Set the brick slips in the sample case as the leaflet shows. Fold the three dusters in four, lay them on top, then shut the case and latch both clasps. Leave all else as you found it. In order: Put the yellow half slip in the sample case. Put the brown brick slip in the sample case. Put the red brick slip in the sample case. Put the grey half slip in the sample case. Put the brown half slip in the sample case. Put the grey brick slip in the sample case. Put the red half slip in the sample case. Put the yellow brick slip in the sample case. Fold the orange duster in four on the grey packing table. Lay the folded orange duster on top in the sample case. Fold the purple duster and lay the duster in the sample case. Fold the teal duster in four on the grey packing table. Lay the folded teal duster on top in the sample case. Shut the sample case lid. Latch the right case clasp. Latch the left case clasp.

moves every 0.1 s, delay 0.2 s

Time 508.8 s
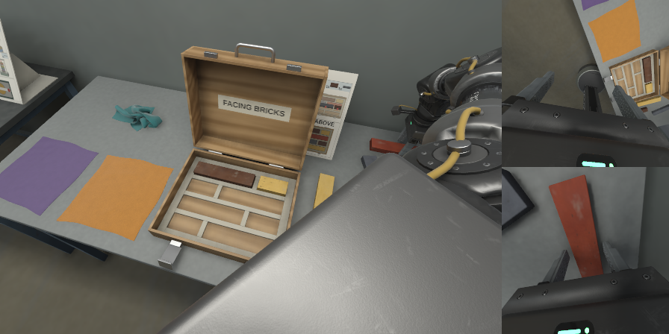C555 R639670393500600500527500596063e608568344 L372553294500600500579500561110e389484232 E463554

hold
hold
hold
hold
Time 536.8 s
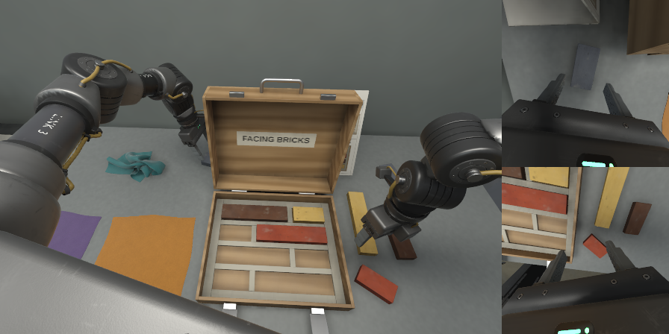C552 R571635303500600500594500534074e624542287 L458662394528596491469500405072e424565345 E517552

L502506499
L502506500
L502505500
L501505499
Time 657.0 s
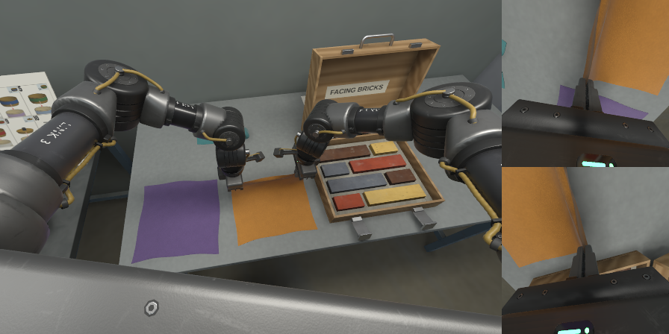C558 R539677354498599513484486598002e583572318 L485677343498599513516513402002e436574334 E507557

R504496477504500500500 L505496476504500501500
R504499477504500500500 L505499476504500501500
R504502476504500500500 L504502476504500501500
R504504477504500501500 L504503477504500501500
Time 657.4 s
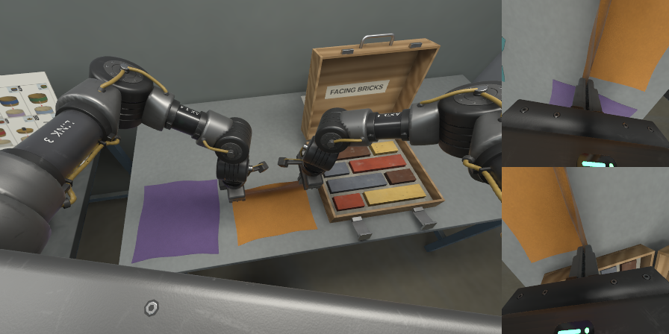C558 R541674345497598519484480597002e592571316 L487674334497598519516519403002e439573334 E507557

R504506477504500501500e511507494 L504505477504500501500
R504508477504500501500e509508494 L504508477504500501500
R504510479504500501500e508509494 L504511479505500501500
R504514481504500501500e508514492 L504514481505500501500
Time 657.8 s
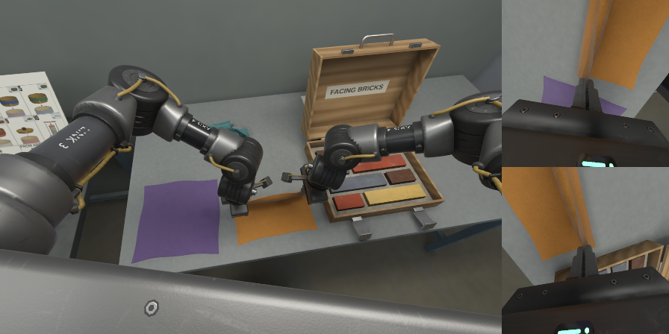C558 R543675335496597525484475595002e597573314 L489675324496597524516525404002e446577332 E507557

R503517484505500501500 L503517483505501501500
R502519486505500501500 L502518486505500501500
R502518490504500500500 L501518490504500500500
R501517493504500500500 L501517493504500500500
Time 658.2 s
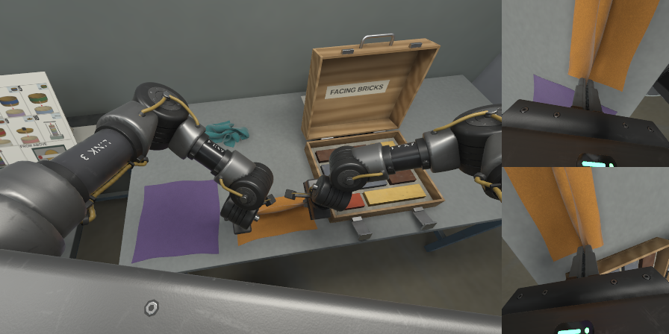C558 R545681327495595531485469594002e601578311 L490681316494595531515531406002e454584329 E507557

R500515496504500501500 L500515495503500500500e509511492
R500513497 L500513497503500501500
R501509498502500500500 L500510498
R501507499e503509494 L500507499
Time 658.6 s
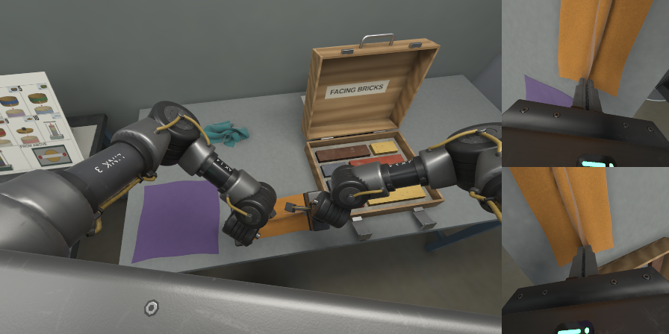C558 R545688324494593536485463592002e602585307 L491688313494593536515537408002e458590325 E507557

R500504500501500500500 L500503500501500500500
R499501500 L500501500
hold
hold
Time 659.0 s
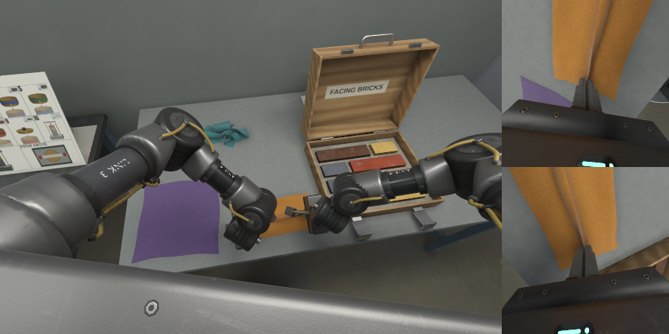C558 R545691324494592538485462591002e603589305 L491691313493592538515538409002e460593323 E507557

hold
R501501497498500500510 L500501497498500499510
R501501495496500500518 L501501495496500499518
R501501494496500499500 L501501494495500499500
R500500494496500499518 L501500493495500499515
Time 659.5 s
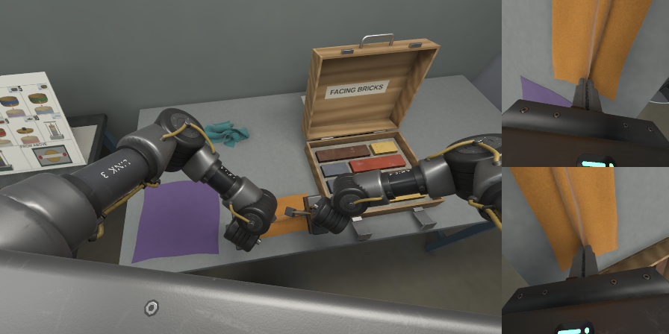C558 R545691323494593537485462591002e603589305 L491691312493593537515538409002e459593323 E507557

R500500493495500499500 L500500493495500499500
R500500494495500499500 L500500493496500499500
R500501496
L500501498499500500500
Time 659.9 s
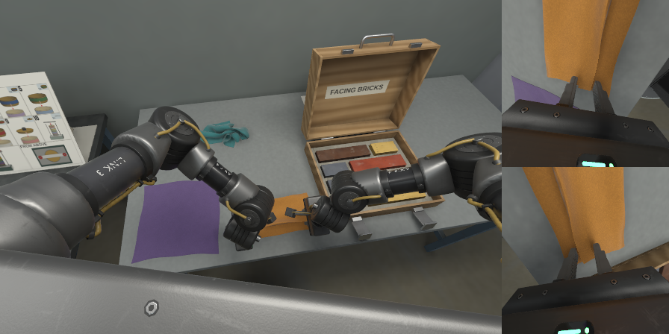C558 R546691321495595532485467593030e602588306 L491691310495595532516532407030e457592324 E507557

hold
hold
hold
R500500500498500500500 L500500499498500500500
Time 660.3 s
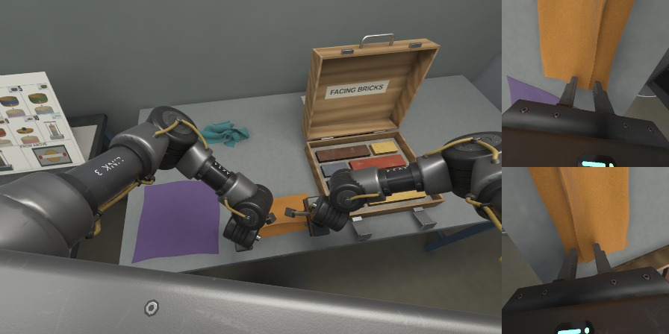C558 R546691319496596529484471594030e602588306 L491691308495596529516529406030e456593324 E507557

R500501499495500500500 L500501499495500499500
R500502499492500499500 L500502499492500499500
R500502498491500498500 L499502498491500499500
R500501498491500499500 L500502498491500499500
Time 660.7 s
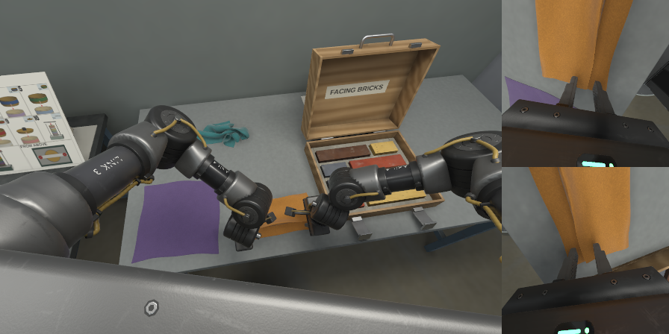C558 R546692319496596526484474595030e601588307 L491692308496597526516526405030e454592325 E507557

R500501497492500499500 L500502498491500498500
R501501496493500499500 L501501496493500498500
R501501495495500499500 L501500495495500499500
R501500494497500499500 L502500493
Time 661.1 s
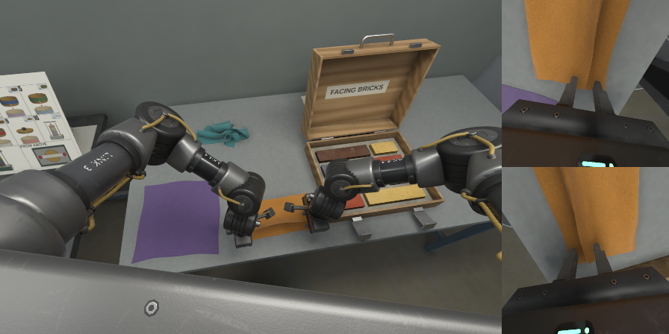C558 R546692318498599514484486598030e599587308 L491693307497599513516514402030e449591326 E507557

R501500494 L501500494498500500500
R501500493499500500500 L501500493
R501501493499500500500 L501500494
R501500494 L501500493
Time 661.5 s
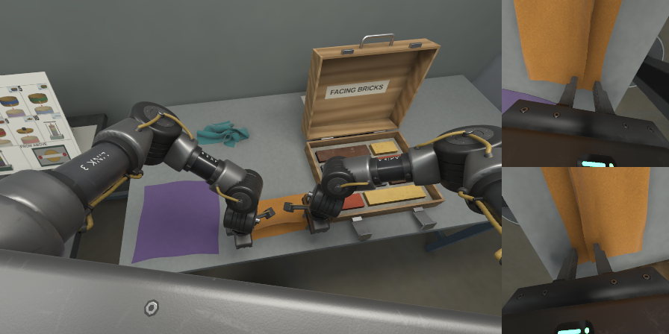C558 R546693316499600509484491598030e598587308 L492693305498600508516509402030e448592326 E507557

R501500494 L501500494
R501500494 L501500494499500500500
L500500495
R500500498
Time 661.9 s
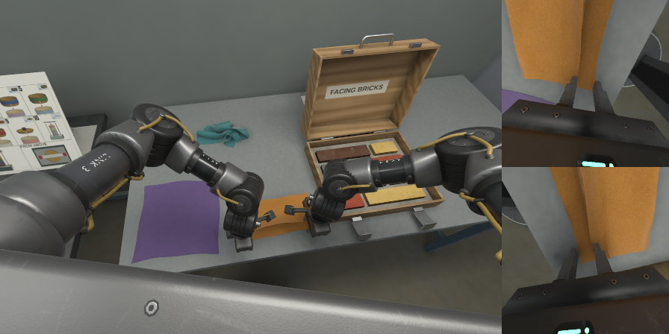C558 R547693314499600508484492598030e598587308 L492693303498600508516508402030e448593326 E507557

hold
hold
R501497502498500500500 L500498502499500499500
R501495503496500500500 L499496503498500499500e495494504
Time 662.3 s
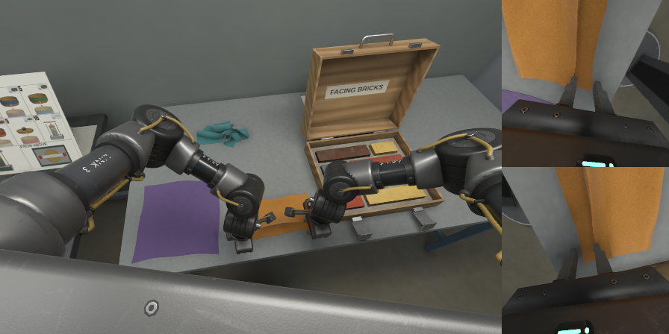C558 R547693312499600508484492598030e599588308 L492693301498600507516507402030e449593326 E507557

R501494505496500499500 L499495504497500499500e494492505
R501496505495500499500 L498496504496500499500e492493505
R500497505495500499500 L498497506495500499500
R500498505495500499500 L499499506495500499500
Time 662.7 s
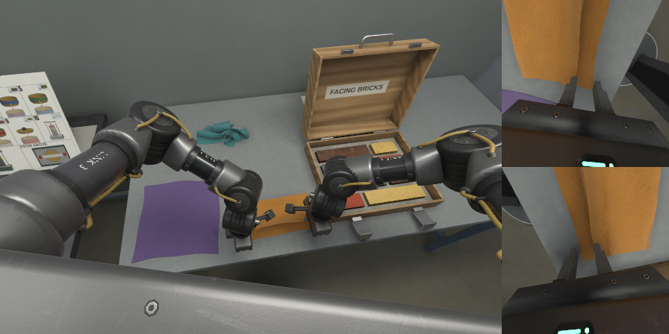C558 R547691314499600504484496599030e598586309 L492691302499600505516505401030e447591327 E507557

R499499506495500499500 L500500506495500499500
R499500506495500499500e491496505 L499500506495499499500
R499501505496500500500e491496505 L498501506496499499500
R499502505496500500500e491498504 L499501505496500499500
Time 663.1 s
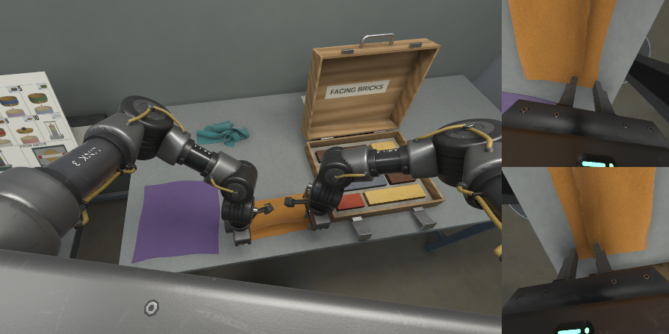C558 R547690316501600497484503599030e596584310 L492691305501600498516498401030e443589328 E507557

R499503503e494500502 L499503503
R500503501e497503500 L500503501
hold
hold
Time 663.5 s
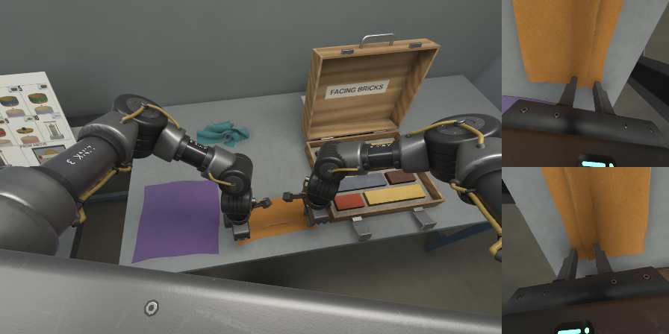C558 R547691318501600492484508598030e592583312 L491691307502600493517492402030e441589328 E507557

R500500500 L500500500
hold
hold
hold
hold
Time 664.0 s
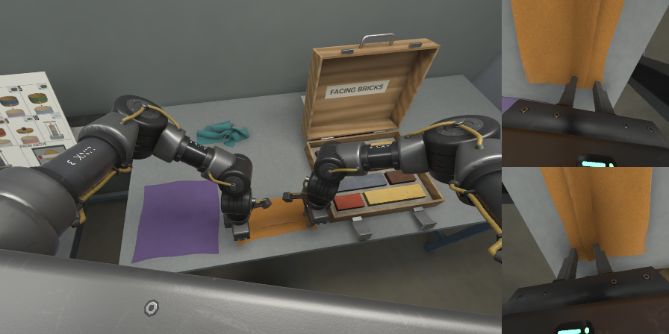C558 R547692318501600492484508598030e592584312 L491692307502600492517492402030e441589328 E507557

hold
R500501499
L500501500
hold
L500501499
R500500498 L500500497
R501500497 L500500496
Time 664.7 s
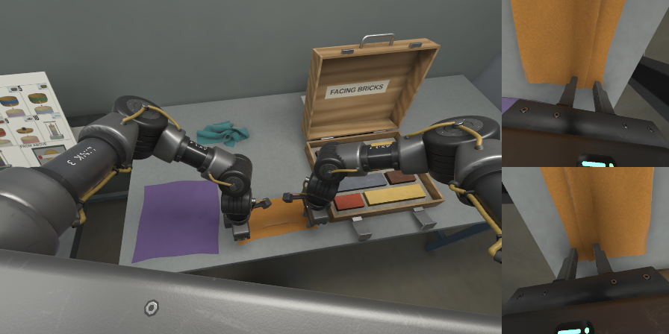C558 R547692318501600492484508598030e592584312 L491692307502600492517492402030e441589328 E507557

R501501496 L501500496
R501501496 L501500496
R500500496 L501500496
R500500496 L500500496
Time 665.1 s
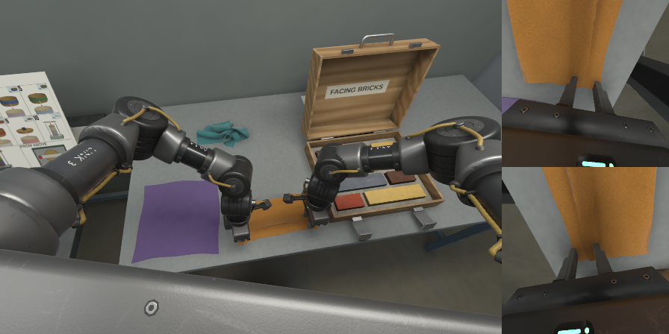C558 R547692317501600492484508598030e593585311 L491692306502600493517492402030e441590328 E507557

R500500496 L500501496
R501500496 L500501496
R501500496 L501500496
R501501496 L501500496
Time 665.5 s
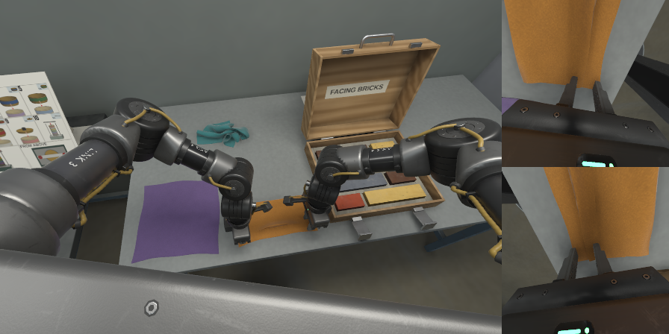C558 R547692315501600492484508598030e593585311 L491692304502600492517492402030e441590328 E507557

R500501496 L501500497
R500500496 L500500497
R500500496 L500500496
R501501497 L500500496
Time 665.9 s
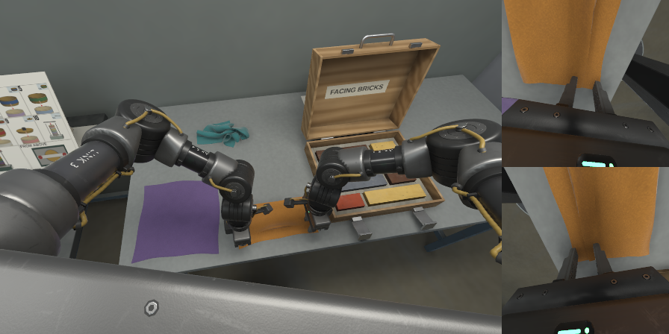C558 R548693314501600492484508598030e594585311 L492693302502600493517492402030e442591327 E507557

R501501496 L501500496
L501500497
hold
hold
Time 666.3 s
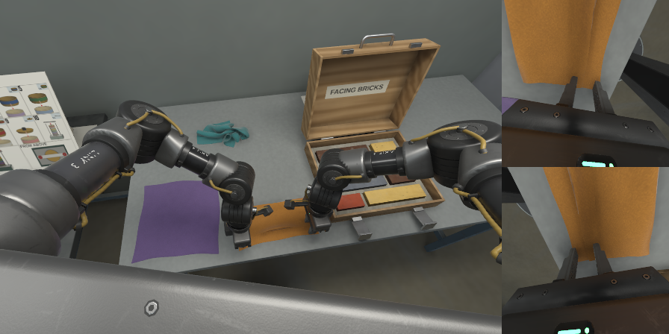C558 R548693312501600492484508598030e595586310 L492693301502600493517492402030e442591327 E507557

hold
R500495502502500500500 L499495502502500501500
R499491505504500500500 L499491506503500501500
R498491514504500500500 L498491515504500501500
R497494522504500500496 L496495522504500501496
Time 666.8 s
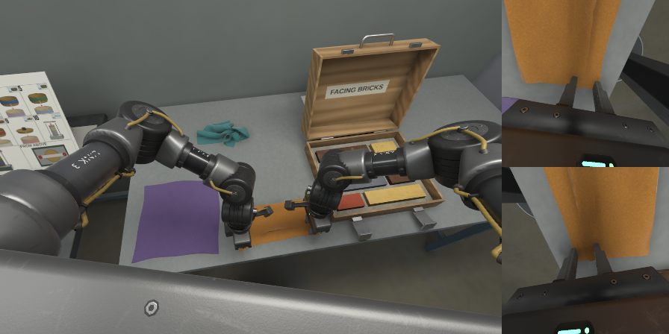C558 R548692312501600493484507598030e595585310 L492692301501600493517493402030e443591327 E507557

R496497527503500501500 L496497527503500501500
R496499527502499501494 L496499528502500501494
R496499527 L496499528
R496499526501500500500 L496500526501500500500
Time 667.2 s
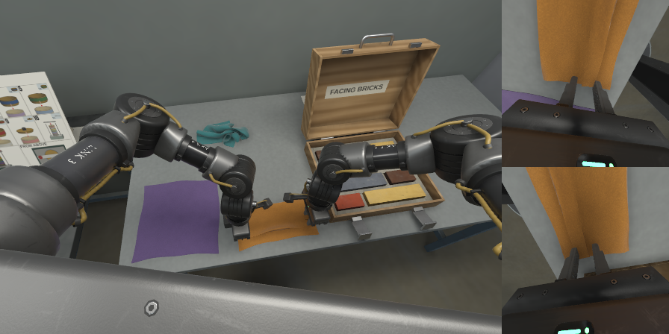C558 R547689319501600498484502599026e594583312 L491689307500600498517498401030e442588329 E507557

R497502522 L496503521e497494503
R497505516501500500500 L497506516
R499508510 L499507510
R500508505 L500507505
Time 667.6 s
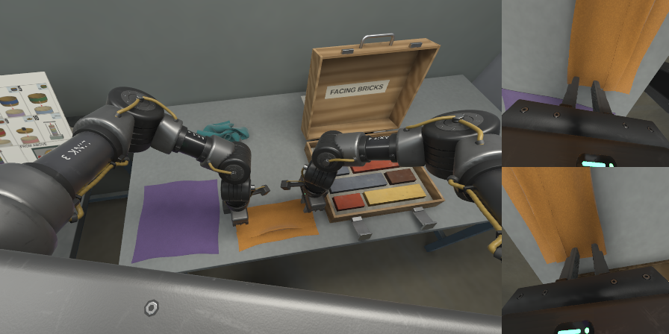C558 R545689329500600499483501599024e590582313 L489689318500600500517500401024e440585330 E507557

R500505501 L500505501
hold
hold
hold
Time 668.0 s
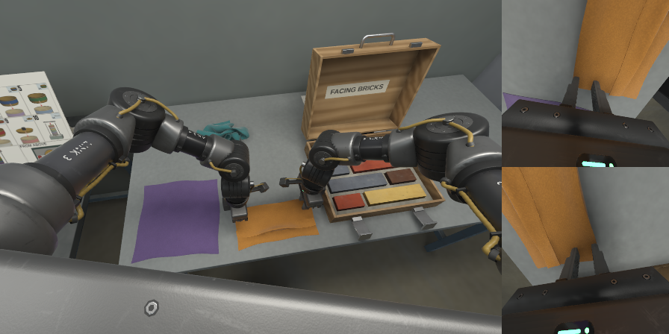C558 R545692333500600500483500599024e588584313 L489692322500600500517500401024e440586330 E507557

hold
R500501500
R500502500 L500501500
R500502500 L500502500
R500502500 L500503500
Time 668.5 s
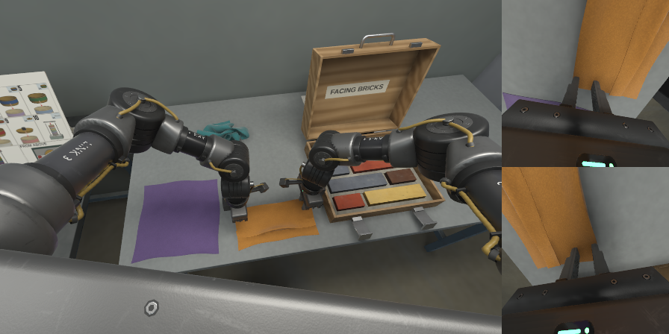C558 R545692333500600500483500599024e588584313 L489692322500600500517500401024e440586330 E507557

R500502500500500500496 L500502500500500500496
R500502500 L500502500
R500502500500500500495 L500502500500500500495
L500502500
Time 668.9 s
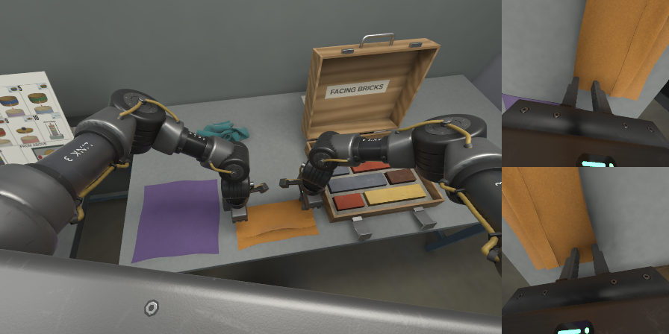C558 R545693333500600500483500599024e588585313 L489693322500600500517500401024e440587329 E507557

hold
R500502500
R500502500500500500496 L500502500500500500496
hold
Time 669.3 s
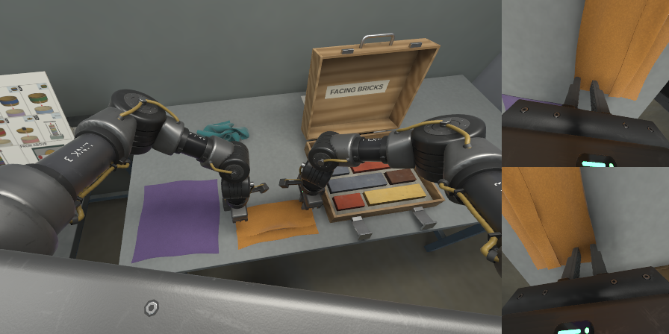C558 R545693333500600500483500599019e587585313 L489693322500600500517500401019e440587330 E507557

hold
hold
R500502500500500500495 L500502500500500500495
hold
hold
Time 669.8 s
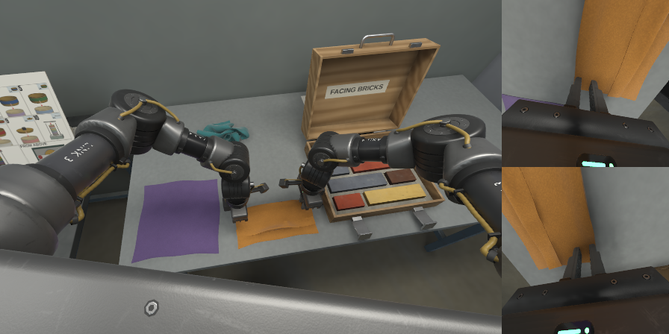C558 R545693333500600500483500599012e587585313 L489693322500600500517500401012e441587330 E507557

hold
R500502500500500500497 L499502500500500500497
hold
hold
hold
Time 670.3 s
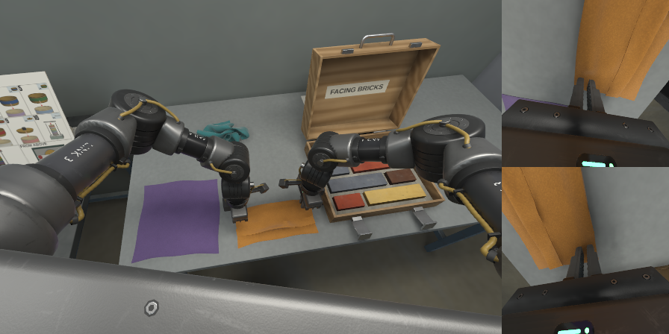C558 R545693333501600500483500598008e587585313 L489693322500600500517500401008e440587330 E507557

R500502500500501501497 L500502500500500500497
hold
R500502500500500500506 L500503500500500500506
hold
R500502500499500500495 L499502500
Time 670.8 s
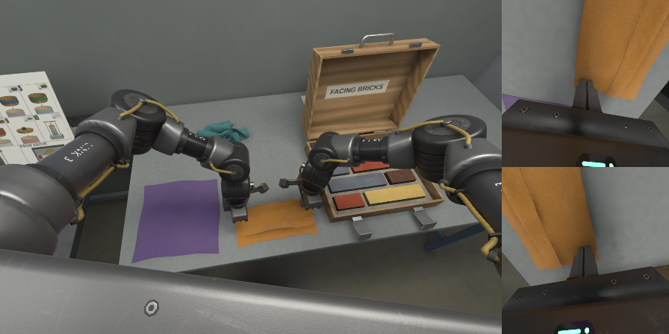C558 R545693333500600500484500599001e588585313 L489693322500600500517500401001e441587330 E507557

L500502500500500500495
hold
hold
hold
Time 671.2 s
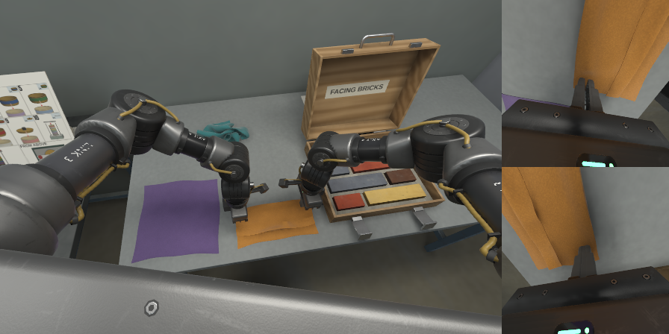C558 R545693333500600500483500599000e587585313 L489693322500600500517500401004e440587330 E507557

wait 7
R501500500 L499501500
R501499500 L499499500499500500500
R501498500501500500500 L499498499
R501496500 L500497499
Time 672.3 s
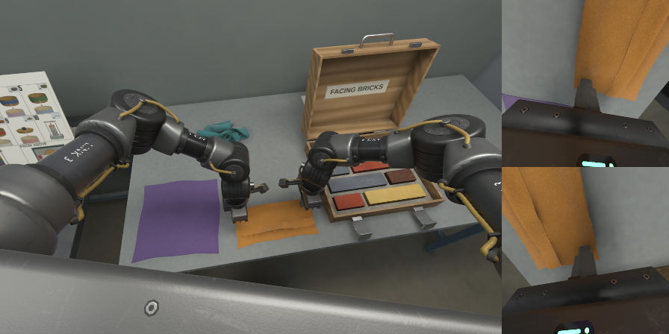C558 R545693333500600500483501599000e587585313 L489693322500600500517500401000e440587329 E507557

R501495499 L500496498
R501496498500500501519 L500496498500500499519
R500498497 L501497497
R500499497500500500540 L501498497500500500540
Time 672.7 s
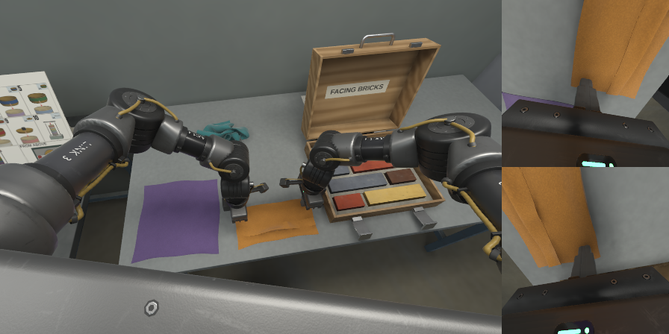C558 R545692333500600500483500599000e589584313 L488692322500600500517500401000e440586330 E507557

R501500497500500500537 L501499497500500500540
R501500497 L501500496500500500531
R501500497
hold
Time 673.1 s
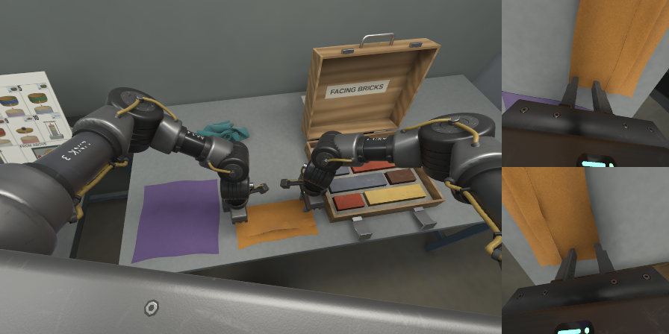C558 R545691331500600500483499599041e590584313 L489691320500600500517500401033e440586330 E507557

hold
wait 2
R500502500 L500501500
R500503500 L500503500
R500504500 L500504500
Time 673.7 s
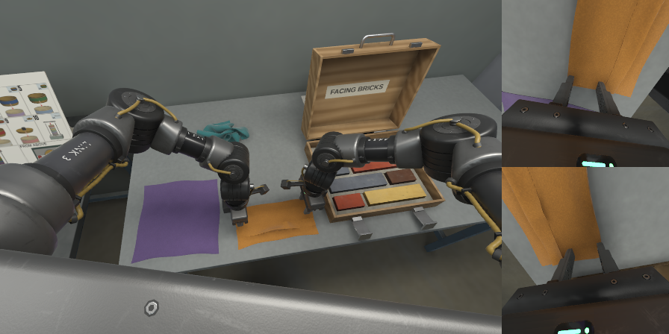C558 R545691331499600500483500599043e591584312 L489691320500600500517500401043e440586330 E507557

R500504500 L500504500
hold
hold
hold
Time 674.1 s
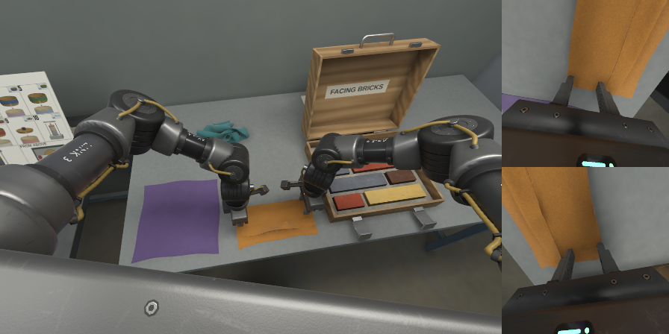C558 R545692331499600500483500599043e590585312 L489692320500600500517500401043e440587329 E507557

R500500500 L500501499
R500501500 L499502499
R500503500 L499503500
R500503500 L500503500
R500503500 L500503500
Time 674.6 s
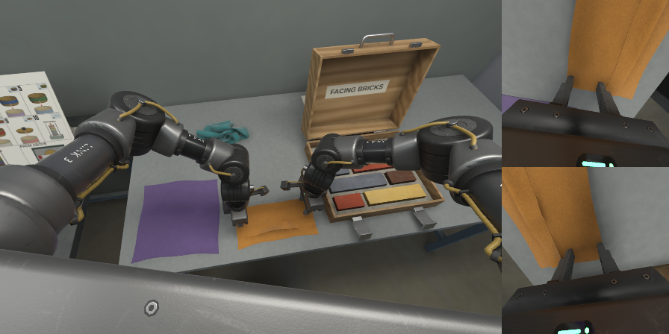C558 R545693331499600500483500599043e590585312 L489693320500600500517500401043e440587329 E507557

hold
R500503500500500500495 L500503500500500500495
hold
hold
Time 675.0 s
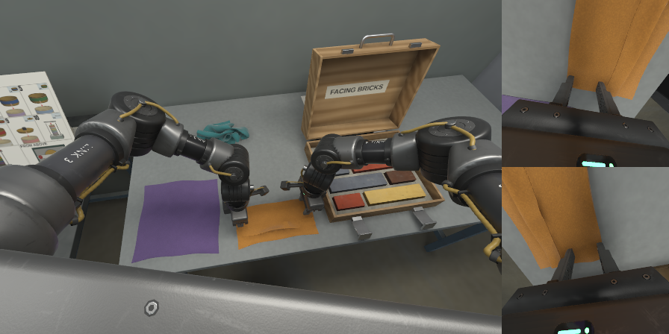C558 R546693331500600500483500599043e590585313 L489693320500600500517500401043e440588329 E507557

L499502500
hold
hold
R500503500500500500496 L499503501499500500496
hold
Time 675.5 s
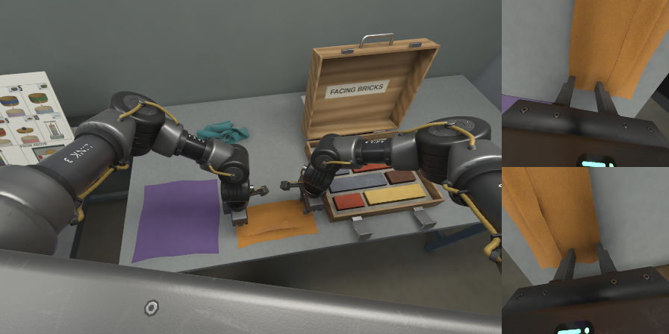C558 R545693331500600500483500599038e589585312 L489693320500600500517500401038e440588329 E507557

R500502500
L500502500
R500503501500500500495 L500502500500500500495
L500503500
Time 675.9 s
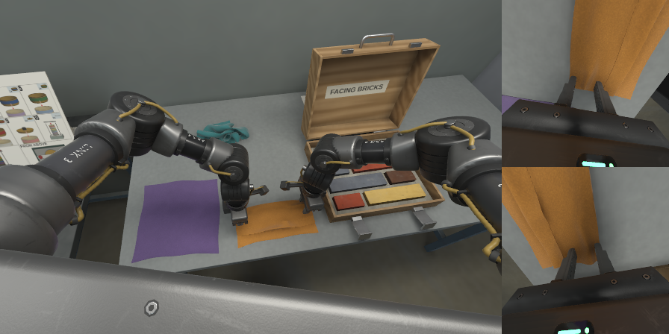C558 R545693331500600500483500599034e589585313 L489693320501600499517499401034e440588329 E507557

R500503500
hold
R500503500500500501496 L500502500500500501496
hold
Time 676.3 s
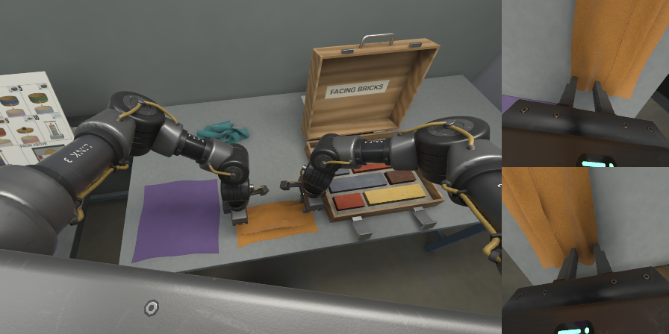C558 R546693331500600500483500599029e589585313 L489693320501600500517500401030e440588329 E507557

L500503499
R500502500
R500503500500500500495 L500503499499500500494
hold
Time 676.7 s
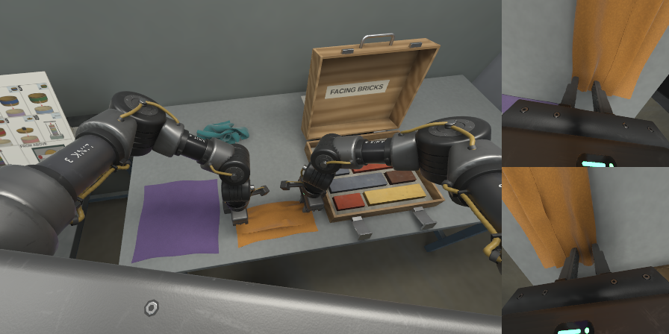C558 R545693331500600500483500599026e589585312 L489693320500600500517500401026e440588329 E507557

L499503500
hold
R500502500500500500496 L499503500500500500496
hold
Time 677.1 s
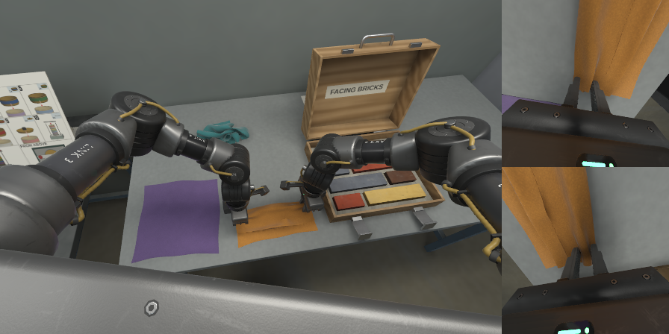C558 R545693331500600500483500599021e589585313 L489693320500600500517500401021e440588329 E507557

R500503500
hold
R500503500500500500495 L500502499499500500495
hold
L500502500
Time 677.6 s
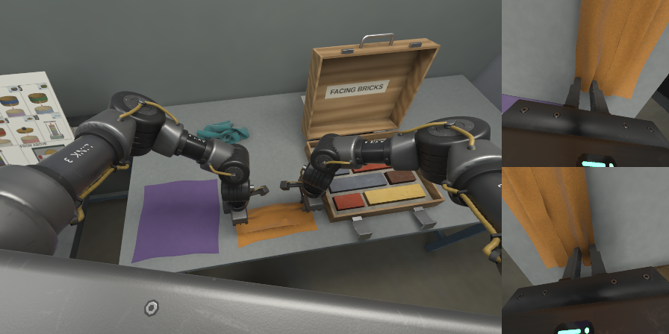C558 R545693331500600500484500599017e589585313 L489693320500600500517500401018e440588329 E507557

L500503500
R501502500500500500496 L500503500500500500496
hold
R500503500
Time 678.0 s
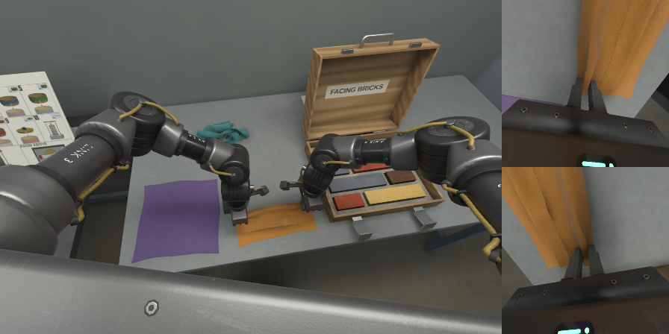C558 R545693331500600500484500599011e589585313 L489693320500600500517500401011e440588329 E507557

L499502501
hold
hold
R501503500500500500495 L500503500500500500496
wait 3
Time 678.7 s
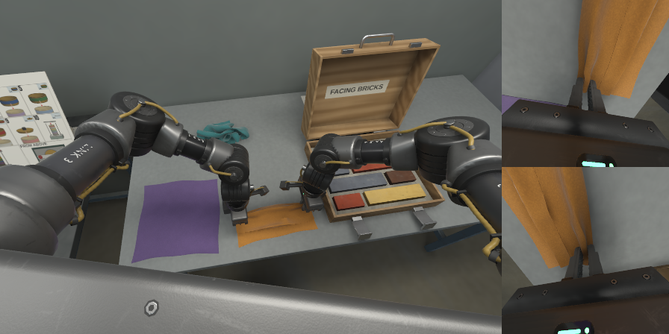C558 R545693331500600500484500599011e589585313 L489693320500600500517500401011e440588329 E507557

hold
hold
hold
L499502501
hold
hold
L500503500
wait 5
R501499500 L500499500
R501494499 L500494500
R501488498 L500488499
